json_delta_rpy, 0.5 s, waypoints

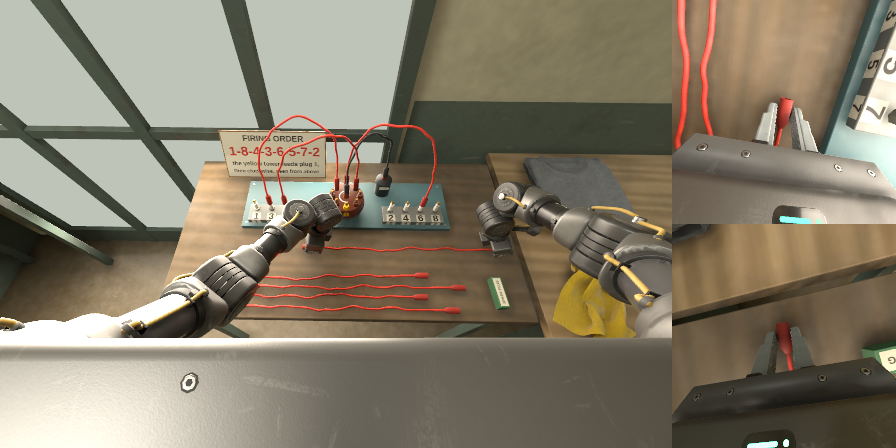R 490 -513 17, -1 -50 -87, -100 2 0, 21. L 500 83 15, 0 26 -96, 100 -1 0, 21. Base. Head 0 60. Camera 117 0 818, 50 0 -87, 0 -100 0

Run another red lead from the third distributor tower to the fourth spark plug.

{"right": {"position": {"x": -0.7, "y": -0.5, "z": -0.4}, "rotation": {"roll": 0.0, "pitch": -0.1, "yaw": 0.0}, "grip": 0.00}, "left": {"position": {"x": 0.1, "y": -0.4, "z": 0.3}, "rotation": {"roll": 0.0, "pitch": -0.1, "yaw": 0.5}, "grip": 0.00}}
